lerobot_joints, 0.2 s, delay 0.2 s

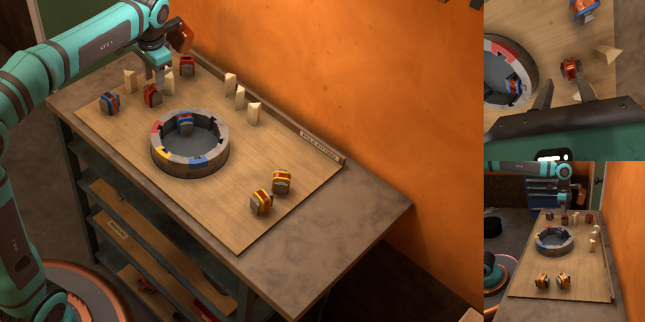R joints -32 -4 104 -1 80 21, 533 296 108, 1 -1 -100, -20 98 -1, 44. Camera 119 -855 1197, 34 56 -76, 88 -47 5
{"j1.pos": -32.3, "j2.pos": -3.7, "j3.pos": 103.9, "j4.pos": -0.7, "j5.pos": 79.7, "j6.pos": 21.0, "grip.pos": 40}

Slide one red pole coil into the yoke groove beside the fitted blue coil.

{"j1.pos": -33.8, "j2.pos": -3.1, "j3.pos": 104.0, "j4.pos": -0.2, "j5.pos": 78.9, "j6.pos": 18.6, "grip.pos": 40}
